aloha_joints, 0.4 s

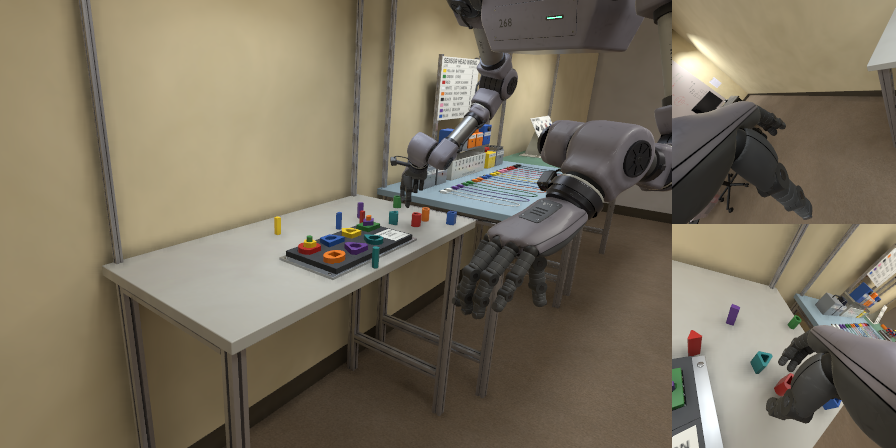R joints -54 18 107 -18 -77 141, 6 -463 949, 2 -2 -100, -51 -86 1, 48, tips 15 15 124, 23 79 125, 5 79 125, -11 40 66, -27 37 59. L joints -3 20 105 22 -58 -7, 493 358 1074, 12 3 -99, -98 18 -11, 96, tips 15 12 123, 26 -105 124, 5 -106 125, -16 -106 122, -40 -102 103. Torso joints 726. Base. Camera 942 713 1340, -47 -83 -31, -87 49 2
[-0.044, 0.350, 1.834, 0.387, -1.014, -0.116, 1.00, 0.015, 0.012, 0.123, 0.026, -0.105, 0.124, 0.005, -0.106, 0.125, -0.016, -0.106, 0.122, -0.040, -0.102, 0.103, -0.945, 0.313, 1.860, -0.306, -1.352, 2.465, 0.50, 0.015, 0.015, 0.124, 0.023, 0.079, 0.125, 0.005, 0.079, 0.125, -0.011, 0.040, 0.066, -0.027, 0.037, 0.059, 0.726, 0.000, 0.000, 0.000]

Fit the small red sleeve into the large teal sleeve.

[-0.043, 0.351, 1.834, 0.386, -1.014, -0.116, 1.00, 0.015, 0.012, 0.123, 0.026, -0.105, 0.124, 0.005, -0.106, 0.125, -0.016, -0.106, 0.122, -0.040, -0.102, 0.103, -0.983, 0.381, 1.786, -0.093, -1.346, 2.683, 0.51, 0.015, 0.015, 0.124, 0.023, 0.079, 0.125, 0.005, 0.080, 0.125, -0.011, 0.040, 0.066, -0.027, 0.037, 0.059, 0.726, 0.000, 0.000, 0.000]
